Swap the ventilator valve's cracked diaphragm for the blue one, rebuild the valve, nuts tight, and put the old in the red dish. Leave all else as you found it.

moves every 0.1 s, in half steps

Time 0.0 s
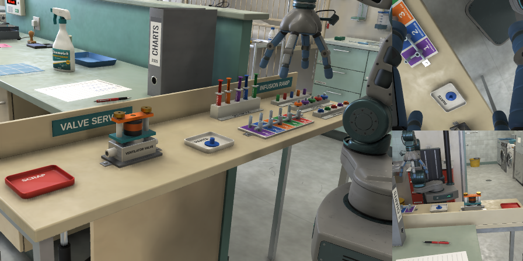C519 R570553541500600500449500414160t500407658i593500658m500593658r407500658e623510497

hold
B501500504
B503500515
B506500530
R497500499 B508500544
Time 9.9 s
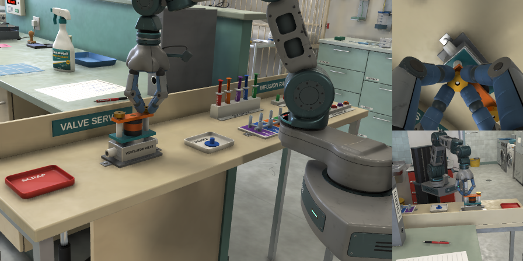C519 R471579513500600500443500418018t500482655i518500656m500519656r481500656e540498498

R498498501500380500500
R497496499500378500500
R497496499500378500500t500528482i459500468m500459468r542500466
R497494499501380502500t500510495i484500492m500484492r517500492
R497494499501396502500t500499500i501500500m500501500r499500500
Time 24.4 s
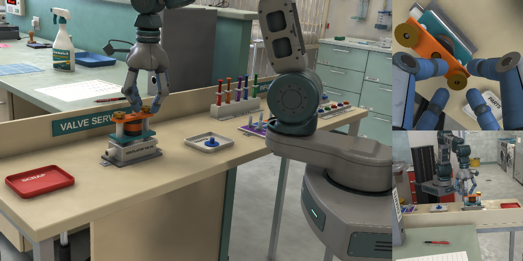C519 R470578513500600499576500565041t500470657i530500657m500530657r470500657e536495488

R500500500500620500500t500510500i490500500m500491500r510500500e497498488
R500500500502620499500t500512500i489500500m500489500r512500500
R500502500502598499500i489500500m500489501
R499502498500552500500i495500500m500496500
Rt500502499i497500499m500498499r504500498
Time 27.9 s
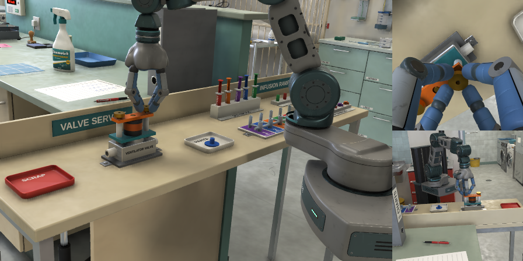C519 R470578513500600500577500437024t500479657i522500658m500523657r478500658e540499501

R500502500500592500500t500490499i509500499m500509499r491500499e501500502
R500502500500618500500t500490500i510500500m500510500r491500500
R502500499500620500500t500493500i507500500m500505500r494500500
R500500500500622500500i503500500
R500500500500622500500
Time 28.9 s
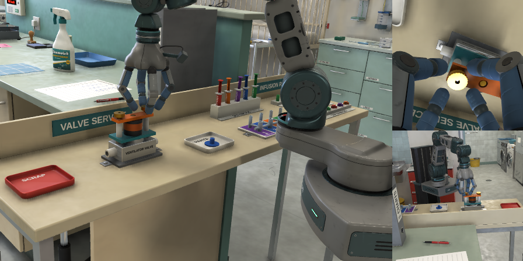C519 R470578513500600500407500465042t500469657i530500657m500531657r470500657e539497497

R500500500500620500500
R501500502500620500500
R500500500500620500500
R499500498500620500500
R502500499500620500500
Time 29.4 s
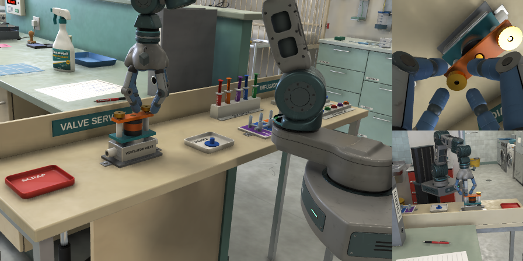C519 R470578512500600500435500576042t500469657i530500657m500531657r470500657e538496494

R500500500500622500500
R498500501500622500500e498498490
R500500500500620500500
R503498501500620500500
R500498500500620500500
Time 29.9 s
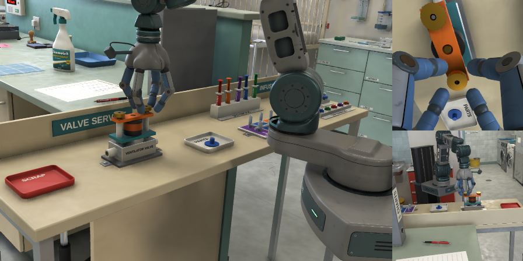C519 R471578513500600500530500595042t500469657i530500657m500531657r470500657e537495490

R499500498500620500500
R500500500500620500500
R500500500502620499500t500510500i490500500m500491500r511500500e494500487
R500502500502620499500t500511500i489500500m500489500r512500500
R500502500500598500500t500511500i489500500m500489500
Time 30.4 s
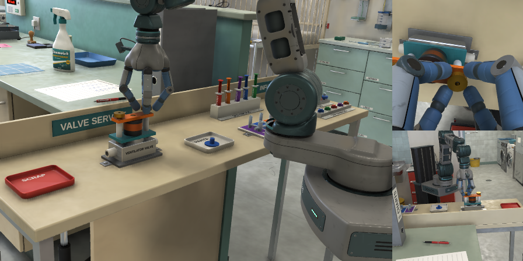C519 R470578513500600500600500505026t500478657i522500657m500523657r478500658e535495486

R499500498500552500500t500505500i495500500m500496500
R500500500t500501499i497500499m500498499r504500498
Rt500505497i489500495m500490495r511500495
Rt500509495i484500491m500485492r516500491
R500500500500478500500t500510495i482500490m500482491r519500490
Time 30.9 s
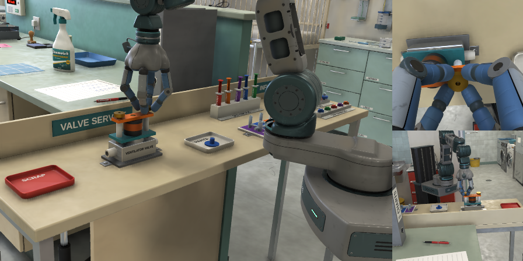C519 R470578513500600500600500494021t500481656i520500657m500521657r480500657e535495485

R500498500500430500500t500510495i482500490r519500490
R500498500500394500500
R500498500500382500500t500512494i480500488m500480489r521500488
R500498500500380500500t500513493i477500487m500478488r524500487
R500498500498378501500t500515492i475500485m500475486r526500485
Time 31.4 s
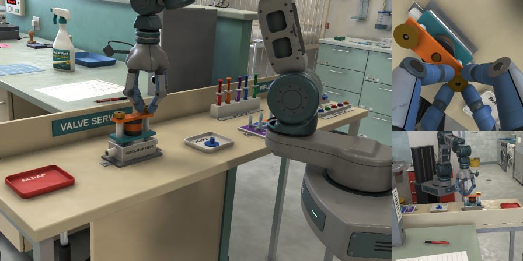C519 R470578512500600500561500579020t500481656i519500657m500520657r480500657e536495488

R501498502498378501500e509502524
R499498503500378500500
R499498503500380500500
R498498501500380500500
R498498501498380501500
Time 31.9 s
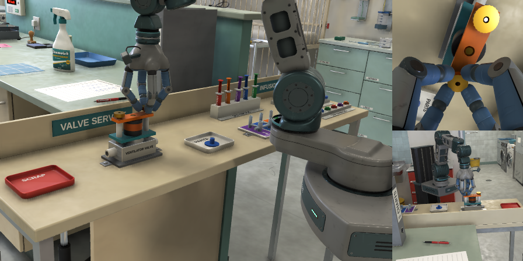C519 R471578512500600500454500589020t500481656i519500657m500520656r480500657e537496493

R498498501498380501500
R498498501500378500500
R498498501500378500500
R498498501500380500500
R498498501500380500500
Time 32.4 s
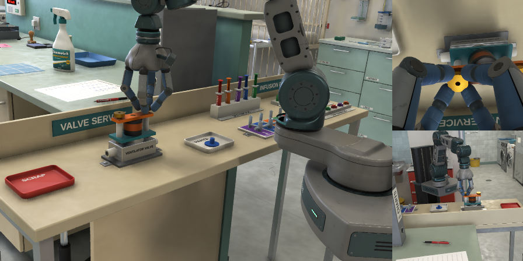C519 R471578512500600500400500498020t500481656i519500657m500520656r480500657e539497496

R498498501500380500500
R498498501498378501500e506506517
R498498501498378501500
R498498501500380500500
R497498499500380500500
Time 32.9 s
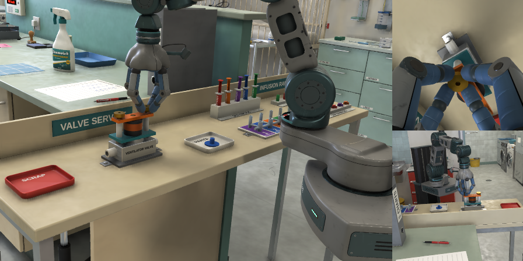C519 R471578513500600500449500414020t500481656i519500657m500520656r481500657e540498499

R497498499500378500500
R500498500500378500500
R500500500501380502500
R500500500501380502500
R500498500500380500500
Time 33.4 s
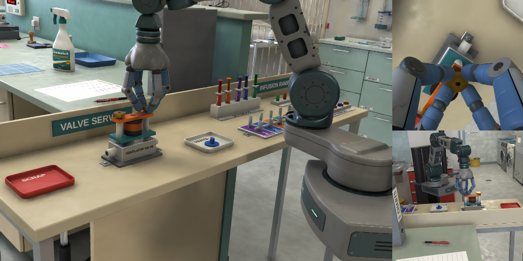C519 R470578513500600500564500423020t500481656i519500657m500520656r480500657e540499500

R500496500500402500500
R500492500500448500500
R500486500
R500484500t500512494i477500487m500478487r524500486
R500486500t500509496i482500491m500483491r519500490
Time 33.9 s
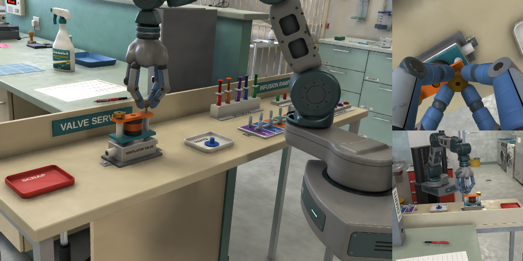C519 R470575513500600500586500449020t500481656i519500657m500520656r480500657e541499501

hold
R500496500
hold
hold
R503490496500510500500
R507482492500528500500
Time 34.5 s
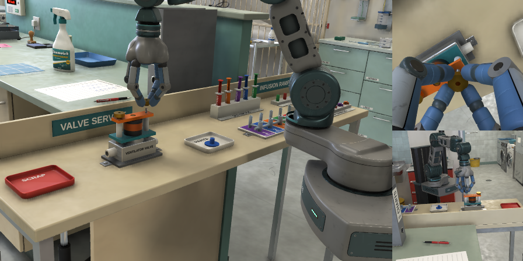C519 R471574512500600500584500446020t500481656i520500657m500520656r480500657e541498500

R515486484500558500500e516494497
R522498476500586500500i481500489m500481490r520500489
R528510474500604500500t500512494i478500487m500479488r523500487
R529518471500610500500t500513494i476500486m500477487r525500486
R530526470499612498500t500514493i475500485m500475486r526500485
